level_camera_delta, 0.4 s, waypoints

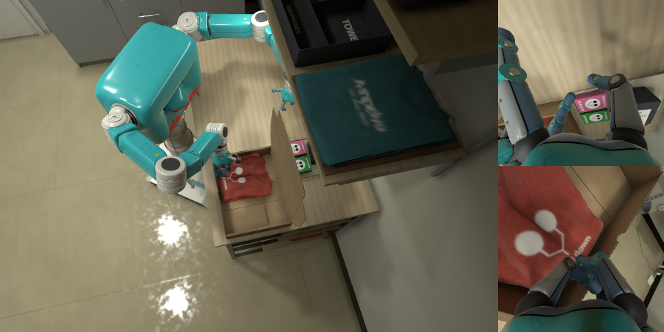R -98 1163 449, 11 82 -57, -98 0 -20, 0, tips 0 24 81, -15 0 95, 0 -1 110, -99 0 106. L 175 1079 753, 0 100 1, 74 -1 67, 30, tips 0 22 123, 96 0 108, 0 -22 123, -91 0 113. Base. Camera 1226, 0 92 39, 100 0 0

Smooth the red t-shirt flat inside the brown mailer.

R500502501500500500500t500500504i496500492m500491492r501500501 L500500500500500500501t500500500i500500500m500499500r498500498 B500500500
